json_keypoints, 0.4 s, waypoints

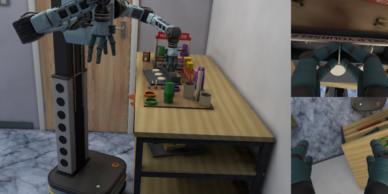R 319 -411 308, 0 0 -100, 0 100 0, 112, tips 19 -66 131, 19 66 131, -19 66 131, -19 -66 131. L 410 327 72, 1 -1 -100, 56 -83 1, 5, tips 19 11 130, 19 -10 130, -19 -12 130, -19 10 131. Base. Camera 857 -1428 619, -30 87 -39, 94 35 6
{"right": {"points": [318.7, -411.1, 428.4, 318.4, -476.9, 308.4, 318.7, -345.2, 308.5], "thumb": [18.6, -65.9, 131.1], "index": [18.6, 65.8, 131.2], "middle": [-18.6, 65.8, 131.2], "ring": [-18.6, -65.8, 131.2]}, "left": {"points": [408.8, 327.3, 192.0, 416.7, 316.3, 72.1, 402.8, 336.9, 71.9], "thumb": [18.6, 11.4, 130.2], "index": [18.6, -9.7, 130.1], "middle": [-18.6, -12.3, 130.5], "ring": [-18.6, 10.2, 131.2]}, "base": [0.0, 0.0, 0.000]}

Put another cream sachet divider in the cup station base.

{"right": {"points": [318.8, -411.8, 428.1, 318.6, -477.7, 308.2, 318.7, -346.0, 308.1], "thumb": [18.6, -65.8, 131.2], "index": [18.6, 65.7, 131.2], "middle": [-18.6, 65.7, 131.2], "ring": [-18.6, -65.7, 131.2]}, "left": {"points": [407.9, 321.1, 209.0, 417.1, 308.6, 89.1, 401.2, 332.2, 88.8], "thumb": [18.6, 12.1, 130.4], "index": [18.6, -12.1, 131.1], "middle": [-18.6, -11.5, 130.5], "ring": [-18.6, 10.6, 131.2]}, "base": [0.4, 0.3, 0.000]}
